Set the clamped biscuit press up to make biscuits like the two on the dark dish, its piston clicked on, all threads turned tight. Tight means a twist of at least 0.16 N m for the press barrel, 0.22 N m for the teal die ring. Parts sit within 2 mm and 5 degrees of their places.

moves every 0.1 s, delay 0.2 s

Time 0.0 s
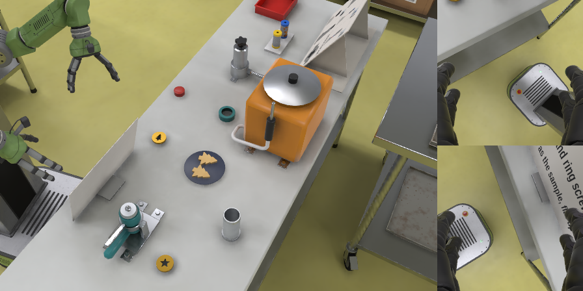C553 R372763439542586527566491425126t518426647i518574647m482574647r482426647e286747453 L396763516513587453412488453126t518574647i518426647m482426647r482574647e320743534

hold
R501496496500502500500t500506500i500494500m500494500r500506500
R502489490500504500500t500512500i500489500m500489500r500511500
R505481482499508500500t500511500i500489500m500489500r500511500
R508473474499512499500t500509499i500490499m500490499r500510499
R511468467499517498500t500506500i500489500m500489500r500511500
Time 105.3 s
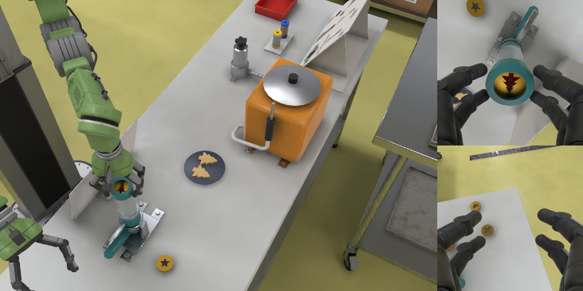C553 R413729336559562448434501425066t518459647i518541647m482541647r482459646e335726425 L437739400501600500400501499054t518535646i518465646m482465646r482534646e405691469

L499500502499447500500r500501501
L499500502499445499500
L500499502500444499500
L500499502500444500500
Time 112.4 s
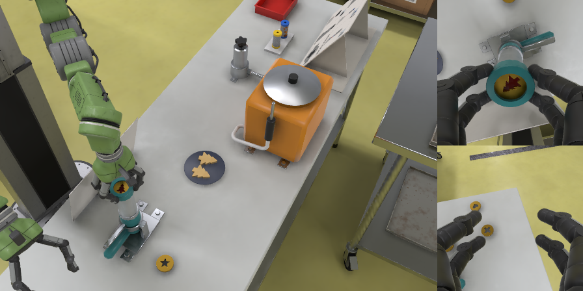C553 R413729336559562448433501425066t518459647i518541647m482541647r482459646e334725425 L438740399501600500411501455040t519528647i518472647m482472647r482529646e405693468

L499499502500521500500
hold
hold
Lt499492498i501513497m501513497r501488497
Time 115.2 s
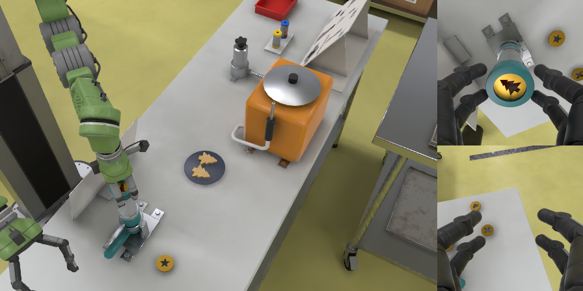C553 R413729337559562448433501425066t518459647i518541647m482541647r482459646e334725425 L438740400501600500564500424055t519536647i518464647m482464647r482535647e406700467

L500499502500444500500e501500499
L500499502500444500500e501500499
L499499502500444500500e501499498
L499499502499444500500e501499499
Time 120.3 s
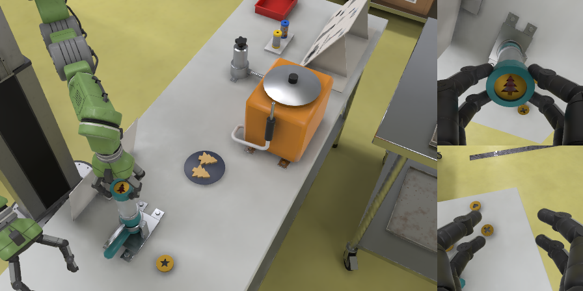C553 R413729336559562448434501425066t518459647i518541647m482541647r482459646e335726425 L437741399500600500596500472039t519528646i518472647m482472646r482529646e405694468

L500499502500556500500e501499500
L500499502500556500500e501499499
L500499501500556500500e501499499
L499499501500556500500e501501499
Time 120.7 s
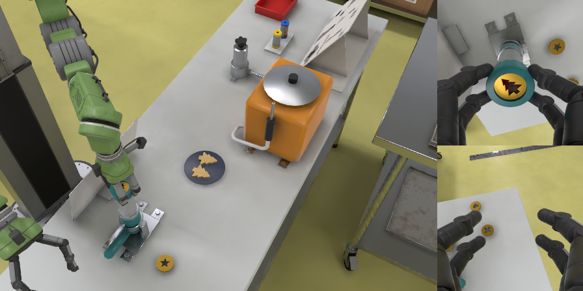C553 R413729337559562448434501425066t518459647i518541647m482541647r482459646e335726425 L438741399500600500544500410039t519528646i518472647m482472646r482529646e405694468

L499499502500556500500e501501499
L500499502500556500500e501500499
L499499501500556500500e501499499
L499499502500556500500e501501499
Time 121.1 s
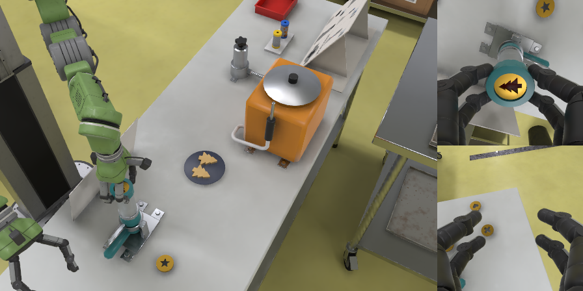C553 R413729337559562448434501425066t518459647i518541647m482541647r482459646e335726425 L438741399500600500463500407039t519528646i518472647m482472646r482529646e405694468

Re500497500 L499499502500556500500e501502499
L499499502501554500500
L499499502501549500500e501495499
L499499502500531500500
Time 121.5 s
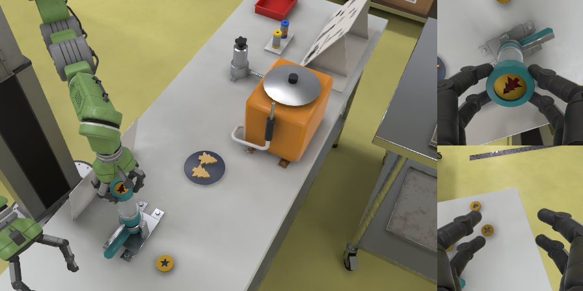C553 R413729336559562448433501425066t518459647i518541647m482541647r482459646e334725425 L438741399500600500407500464039t519528646i518472647m482472646r482529646e405694468

hold
hold
L499499502500500500500
hold
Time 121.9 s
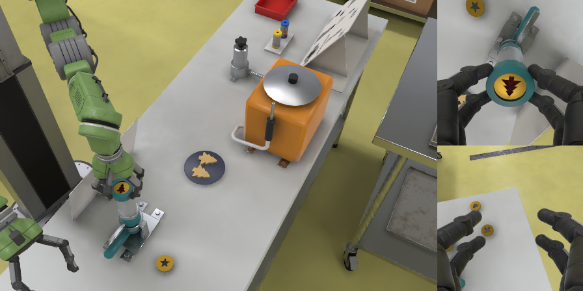C553 R413729336559562448433501425066t518459647i518541647m482541647r482459646e334725425 L438741399500600500400500500039t519528646i518472647m482472646r482529646e405694468

Lt500491498i500513497m500512497r500487497
Lt500497499i500504499m500504499r500496499
Lt500501500i500499500m500499500r500501500
L500499502t500502500i500499500m500499500
Lt500502500i500499500m500499500r500502500
Lt500502500i500498500m500498500r500502500
Lt500506500i500494500m500495500r500506500
Li500493500m500495500
Lt499503500i500496500r500503500
Lt499501500r500501500
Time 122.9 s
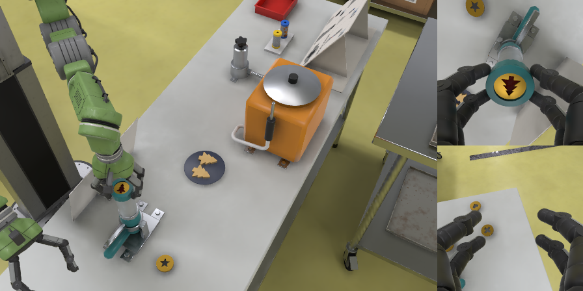C553 R413729336559562448433501425066t518459647i518541647m482541647r482459646e334725425 L438741399501600500400501500051t519533646i518467647m482467647r482533646e405693468

L499499502500497500500
L499499502500479500500
L500499502499459500500
L500499502499449499500
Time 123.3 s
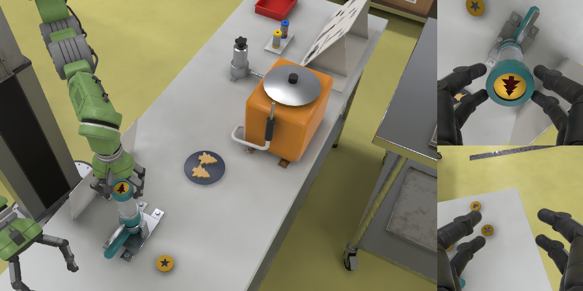C553 R413729336559562448433501425066t518459647i518541647m482541647r482459646e334725425 L437741399500600501400501495055t518535646i518464647m482465647r482535646e405694468

L500500502500447500500
L500500502500448500500
L500499501500448500500
L499499501499448500500e501505498
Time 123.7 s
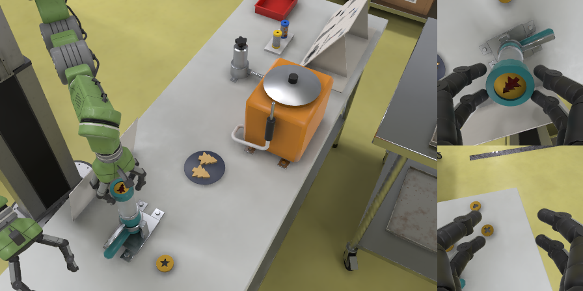C553 R413729337559562448433501425066t518459647i518541647m482541647r482459646e334725425 L438741400500600500430501429055t518535646i518464647m482464647r482535646e406699467

L499499502499451499500e500501499
L500499502500469499500
hold
hold
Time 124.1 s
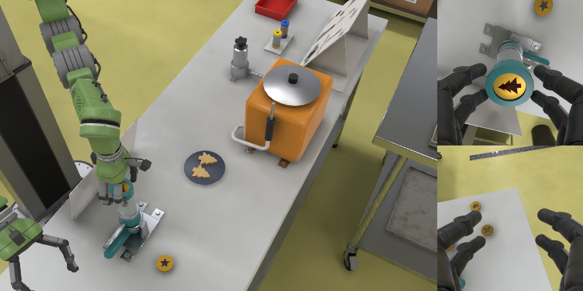C553 R413729336559562448433501425066t518459647i518541647m482541647r482459646e334725425 L437741399501600500494500400055t518535646i518464647m482464647r482535646e406700467

hold
Lt500495500i500506500m500506500r500495500
Lt500490500i500511500m500510500
Lt500495500i500505500m500505500r500495500
Lt500495500i500506500m500501500r500495500
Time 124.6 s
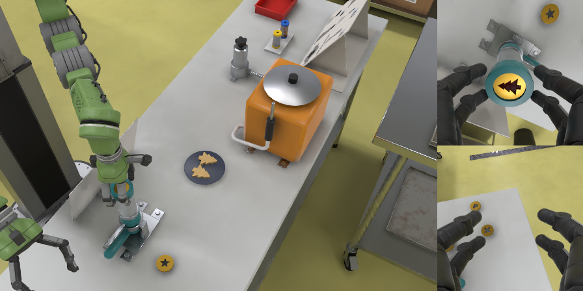C553 R413729336559562448433501425066t518459647i518541647m482541647r482459646e334725425 L438741399501600500498500400050t518533646i518467647m482467647r482533646e406700467

Lt500501500i500500499m500499500r500495500
Lt500499500i500502499m500502500r500499500
Lt500495499i500509498m500509498r500494499
Lt500490497i500516496m500516496r500488497
Lt500487497i500520495m500519495r500483496
Lt500488497i500518495r500484495
